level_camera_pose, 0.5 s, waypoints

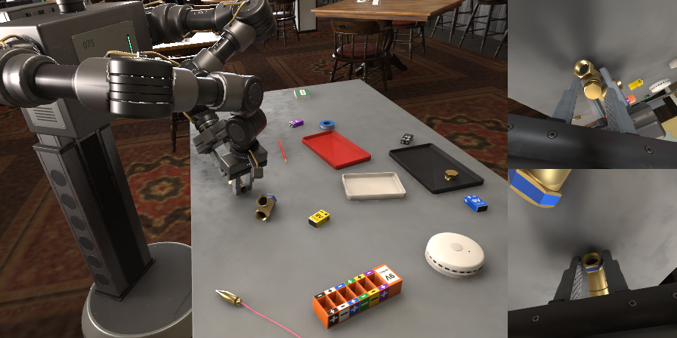R -76 531 802, -14 96 22, -83 0 -55, 28. L -107 492 845, 40 71 -58, 86 -51 -3, 36. Base. Camera 547, -4 51 86, 100 9 0
R481633450486596522417500445028 L473623461540571442586449497036 B500500500

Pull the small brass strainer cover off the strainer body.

R481633450486596523417501445000 L473623461539571442542430442036
